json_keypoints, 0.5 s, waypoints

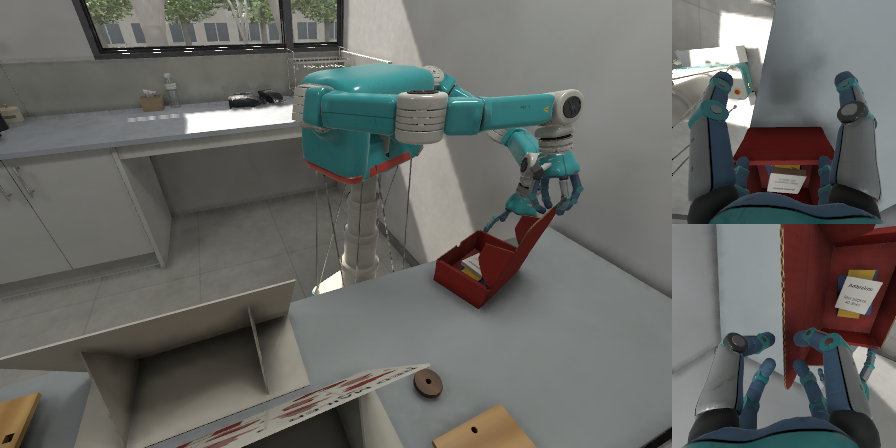R 594 -30 272, 34 -3 -94, -60 77 -24, 33, tips 0 -22 124, 24 0 123, 0 24 123, -23 0 124. L 504 122 80, 0 -4 -100, 76 65 -2, 126, tips 0 73 123, 73 0 123, 0 -75 122, -74 0 123. Base. Camera 676 -798 630, -59 57 -57, 69 72 0
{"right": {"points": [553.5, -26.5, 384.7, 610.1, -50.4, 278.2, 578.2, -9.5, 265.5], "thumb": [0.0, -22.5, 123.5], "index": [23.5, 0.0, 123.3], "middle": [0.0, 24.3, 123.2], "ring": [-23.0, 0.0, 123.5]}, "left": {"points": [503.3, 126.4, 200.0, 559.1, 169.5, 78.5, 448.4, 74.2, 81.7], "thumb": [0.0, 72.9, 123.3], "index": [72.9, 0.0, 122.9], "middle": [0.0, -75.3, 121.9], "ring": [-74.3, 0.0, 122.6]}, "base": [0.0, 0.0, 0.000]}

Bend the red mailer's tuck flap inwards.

{"right": {"points": [554.6, -27.7, 375.9, 606.2, -44.6, 267.3, 584.1, -16.9, 258.6], "thumb": [0.0, -13.9, 123.4], "index": [14.5, 0.0, 123.3], "middle": [0.0, 15.2, 123.1], "ring": [-14.7, 0.0, 123.4]}, "left": {"points": [500.1, 119.5, 185.8, 553.6, 167.1, 66.7, 447.8, 75.3, 64.9], "thumb": [0.0, 72.2, 123.1], "index": [72.9, 0.0, 123.0], "middle": [0.0, -56.8, 128.0], "ring": [-65.3, 0.0, 125.7]}, "base": [0.4, 0.0, 0.000]}
